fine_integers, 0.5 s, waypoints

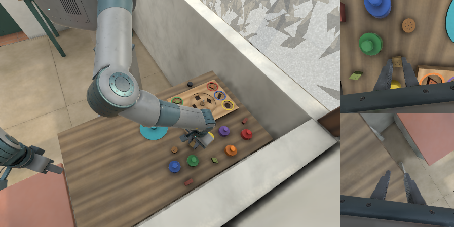R 656 73 100, 0 0 -100, -5 -100 0, 38. L 382 618 22, 0 0 -100, -57 -82 1, 26. Base. Camera 681 547 804, -49 -9 -87, -23 97 3
65629,7320,9952,31397,-770,2,3818,38202,61789,2166,29905,-9446,-43,2585,0,0,0

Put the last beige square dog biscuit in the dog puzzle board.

65631,7323,9955,31396,-772,3,3818,37259,61622,3568,30189,-8743,-57,2309,6,-6,-6
